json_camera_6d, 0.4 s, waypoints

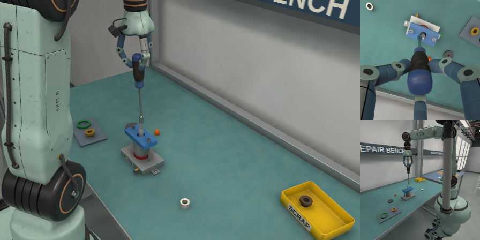R -117 -160 901, -2 84 54, -49 -48 72, 25, tips 0 -21 146, 18 10 146, -17 10 145. Base. Camera 1591, 3 -83 -55
{"arm": {"position": [-0.117, -0.160, 0.901], "rotation": [-0.869, 0.255, -0.424, -0.495, -0.481, 0.723], "gripper": 0.025, "thumb": [0.000, -0.021, 0.146], "index": [0.018, 0.010, 0.146], "middle": [-0.017, 0.010, 0.145]}, "base": [0.000, 0.000, 0.000]}

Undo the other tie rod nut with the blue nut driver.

{"arm": {"position": [-0.125, -0.167, 0.906], "rotation": [-0.941, -0.207, 0.268, 0.337, -0.505, 0.794], "gripper": 0.010, "thumb": [0.000, 0.001, 0.135], "index": [-0.010, -0.006, 0.127], "middle": [0.010, -0.003, 0.128]}, "base": [0.000, 0.000, 0.000]}
